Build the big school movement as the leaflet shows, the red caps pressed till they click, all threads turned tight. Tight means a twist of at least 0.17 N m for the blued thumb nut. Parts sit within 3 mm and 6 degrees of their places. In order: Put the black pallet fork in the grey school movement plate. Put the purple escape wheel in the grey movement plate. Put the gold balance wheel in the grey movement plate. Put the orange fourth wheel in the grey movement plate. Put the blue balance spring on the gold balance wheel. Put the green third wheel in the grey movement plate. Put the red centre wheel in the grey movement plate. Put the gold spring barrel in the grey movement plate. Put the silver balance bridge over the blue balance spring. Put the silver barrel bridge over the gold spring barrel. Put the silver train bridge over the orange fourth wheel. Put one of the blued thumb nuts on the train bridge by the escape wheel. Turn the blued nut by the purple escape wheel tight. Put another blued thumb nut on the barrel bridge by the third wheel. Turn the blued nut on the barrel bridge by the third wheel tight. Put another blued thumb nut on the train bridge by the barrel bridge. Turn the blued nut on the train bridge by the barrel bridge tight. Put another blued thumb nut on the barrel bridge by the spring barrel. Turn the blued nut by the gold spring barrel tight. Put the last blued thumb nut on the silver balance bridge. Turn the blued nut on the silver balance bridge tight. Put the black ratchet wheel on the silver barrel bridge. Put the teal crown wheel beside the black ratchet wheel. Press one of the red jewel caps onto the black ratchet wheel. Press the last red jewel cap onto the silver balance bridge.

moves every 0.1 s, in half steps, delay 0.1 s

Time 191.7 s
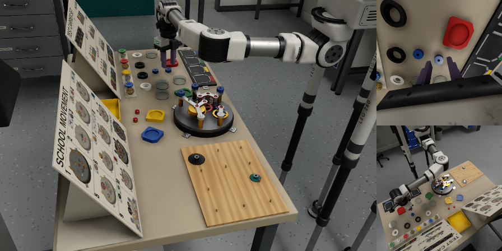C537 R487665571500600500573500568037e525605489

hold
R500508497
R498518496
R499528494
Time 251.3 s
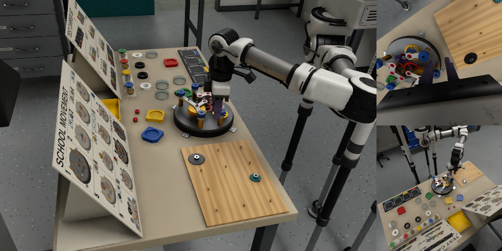C537 R528649461500600500509500400028e606601415

R459548423498388499500
R457550421497390500500
R460548427499404502500
R468540437499430502500
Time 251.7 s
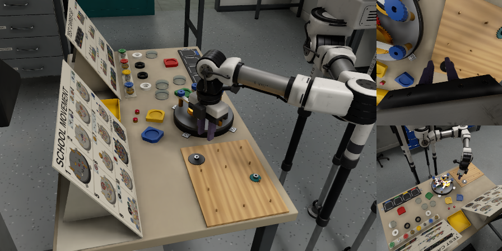C537 R519660443501600500581499441028e604603415

R477528457500458500500
R489512479499482502500
hold
R500500500499500502500
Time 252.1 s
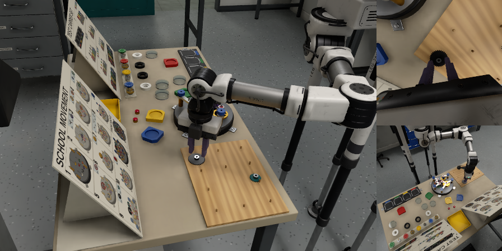C537 R515664435500600500593500464028e603605415

hold
R499502502
R499508502
R499516502
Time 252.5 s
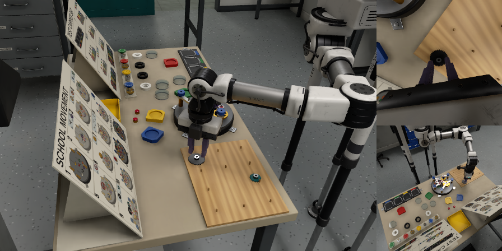C537 R515664435500600500593500464028e603605415

R498522499
R498520499
R500516500
R499510502
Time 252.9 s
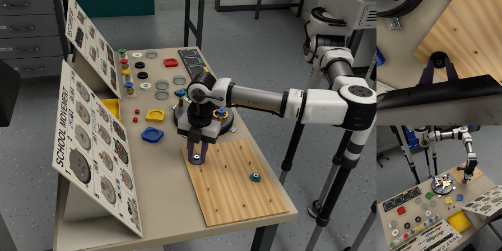C537 R515668435500600500593500464028e603607415

hold
R500502500
hold
R500500500500500500472
R500500500
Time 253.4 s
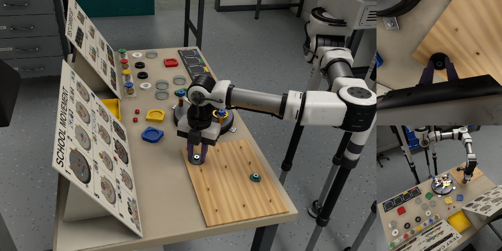C537 R515669435500600500593500464028e603607415

hold
hold
hold
hold
hold
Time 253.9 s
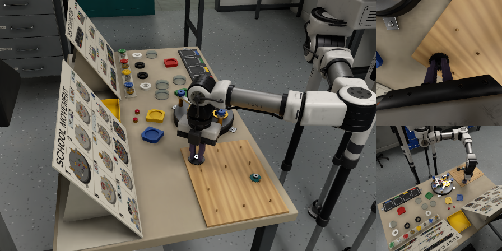C537 R515669435500600500593500464012e603607415

hold
R500494500
R500484500
R500470500
R500460500
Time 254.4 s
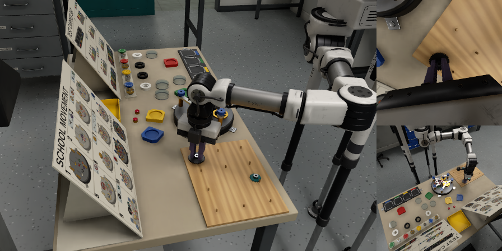C537 R515668435500600500593500464012e603607415

R500464500
R500480500
R500494500
hold
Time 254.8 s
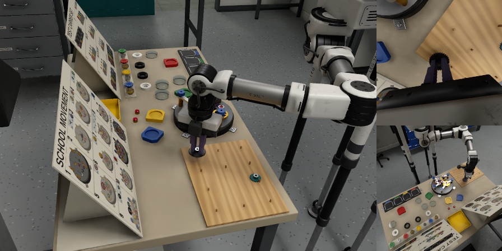C537 R515662435500600500593500464012e603604415

hold
R501480528e494498501
R500460558
R501444584
R502440592501500498500
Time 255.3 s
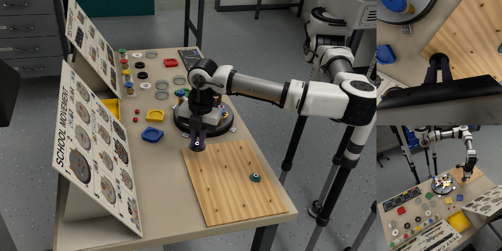C537 R515657443499600500593500464012e601601416

R501444597
R502454600
R501470604
R502484605
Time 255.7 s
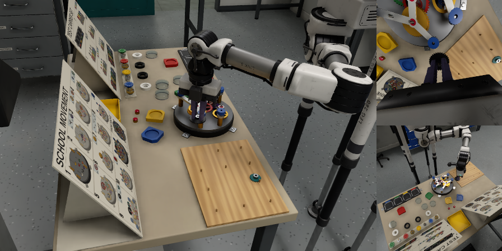C537 R515647462500600500593500464012e592595418

R502494592
R503500575
R502506550
R501512528
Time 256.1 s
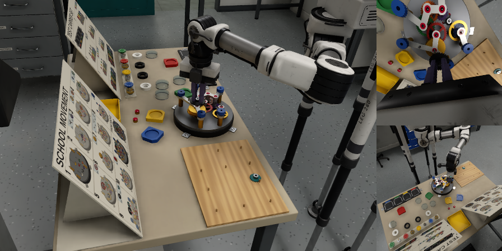C537 R515646480500600500593500464012e583593422

R500516513
R499518504
R500518500
R500520500
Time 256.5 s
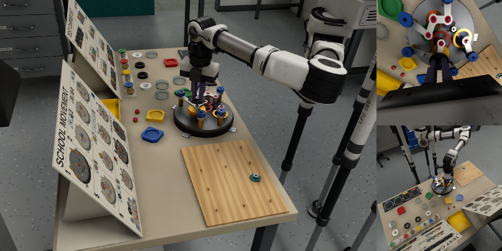C537 R515648482500600500593500464012e582594422

R500520500
R500518500
R500514500
R500510500
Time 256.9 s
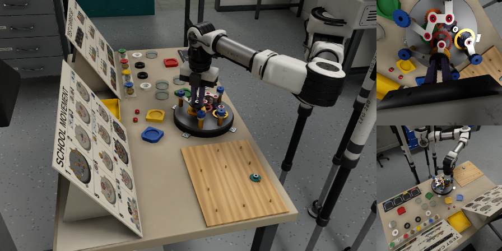C537 R515653482500600500593500464012e582596421

hold
hold
R500502500500500500510
R500502500500500500508
hold
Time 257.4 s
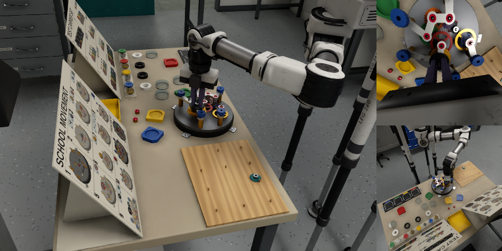C537 R515653482500600500593500464012e582596421

hold
R501498498500500500508
R502478497
R503460492
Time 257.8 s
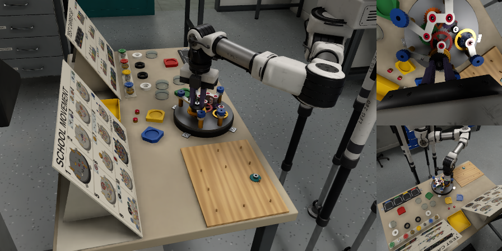C537 R515652482500600500593500464024e582596421

R511460479500496500500
R523476460500490500500
R540492438500480500500
R551502418500474500500
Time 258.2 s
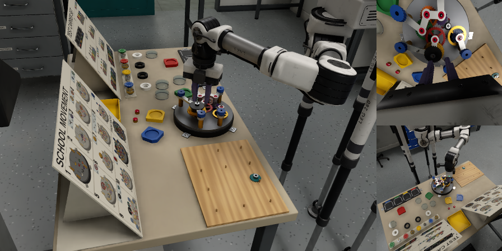C537 R520647475500600500596500470028e591593419

R558512408500466500500
R559518407501462498500
R558526408500458497500
R557530410498458499500
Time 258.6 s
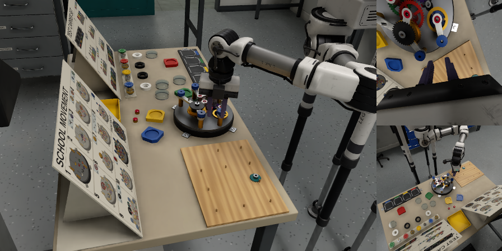C537 R530649459500600501600500492028e607595416

R555534411498456499500
R557534410500456500500
R555534409500458500500e587526509
R557534410500460500500
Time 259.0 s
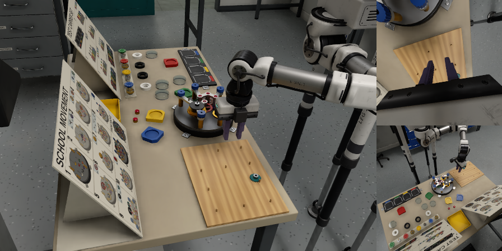C537 R543657439500600500597500525028e631599417

R555532411498464499500
R553532415498470499500
R543526427500478500500
R534520446500484500500
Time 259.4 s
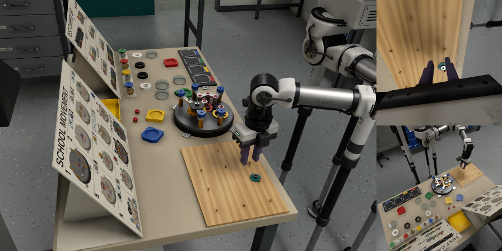C537 R553662424500600500590500544028e642602419

R519510469
hold
R500502500
hold
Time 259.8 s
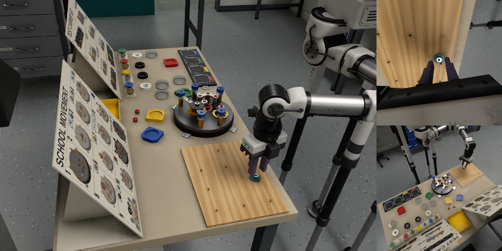C537 R556664418500600500588500548028e647604421

hold
R500508500
R498516499
R498522499
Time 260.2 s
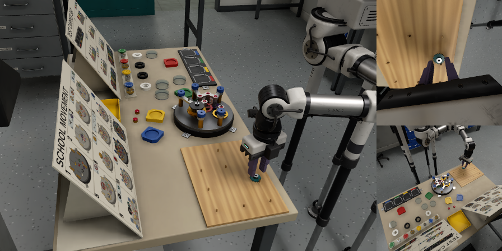C537 R556665418500600500588500548028e647604421

R498520499
R500516500
R500510500
hold
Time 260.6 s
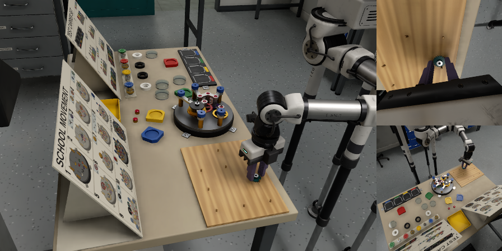C537 R556669418500600500588500548028e646606420

hold
R500500500500500500472
hold
hold
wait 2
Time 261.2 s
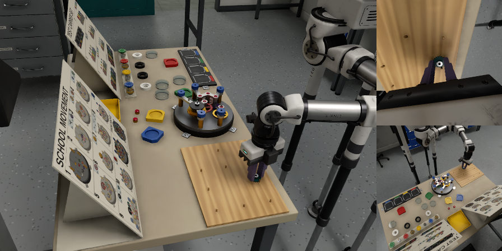C537 R556669418500600500588500548015e646606420

hold
R500498500
R500490500
R500478500
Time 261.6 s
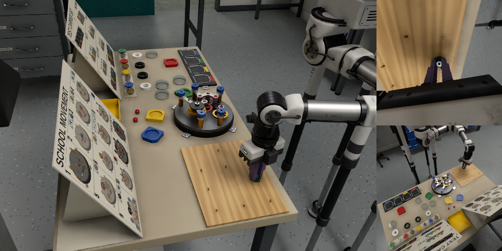C537 R556669418500600500588500548012e646606420

R500466500
R500460500
R500470500
hold
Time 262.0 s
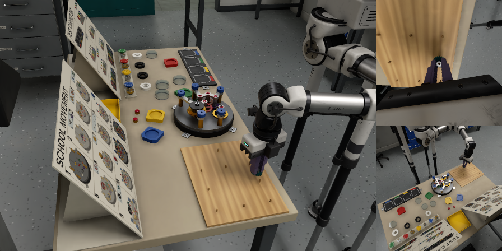C537 R556662418500600500588500548012e646602421

hold
hold
R482492529
R463482558
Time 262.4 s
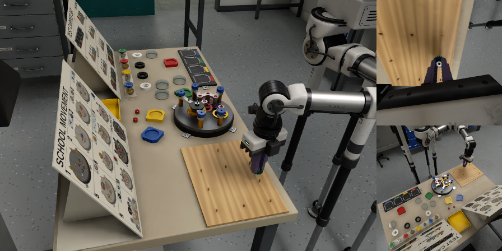C537 R555661420500600500588500548012e645602420

R448474581
R442470589
R440468595e418482485
R440468595e411484487
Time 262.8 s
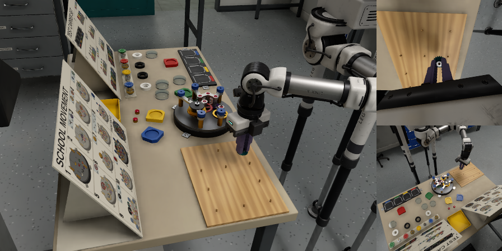C537 R545656434500600500588500548012e636599418

R440470595
R438470594
R438470594
R438470594
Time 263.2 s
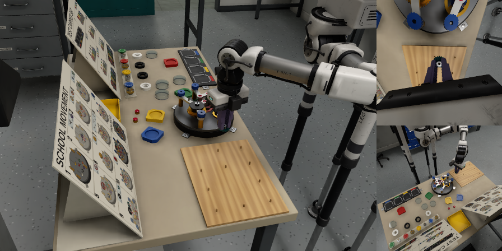C537 R533650453500600500588500548012e617595416

R440476595
R438482596500500500500
R438488596
R438494594
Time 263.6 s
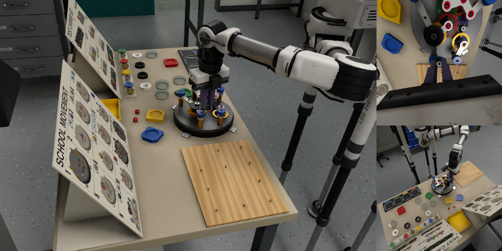C537 R520646472500600500588500548012e596590419

R447502583
R455510569
R469516547
R482520527
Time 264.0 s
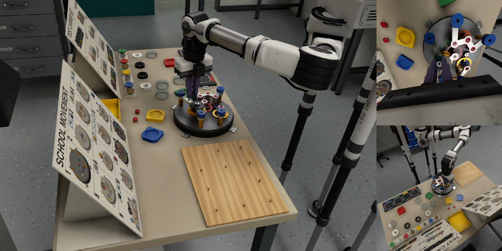C537 R509647489500600500588500548012e574588427

R494522511
R499520504
R500520500
R500518500
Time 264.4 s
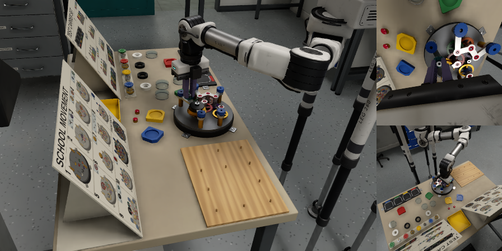C537 R508651490500600500588500548012e573590427

R500514500
R500510500
hold
hold
